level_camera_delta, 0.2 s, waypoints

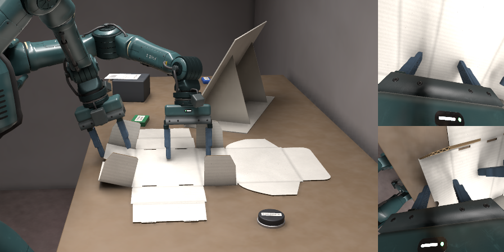R -183 465 1255, 31 95 3, 95 -31 6, 57. L -2 483 1260, 2 97 -24, -100 0 -7, 88. Base. Camera 500, 0 31 95, 100 0 0

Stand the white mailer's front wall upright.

R514488500509497503492 L499514500501500500501 B500500500
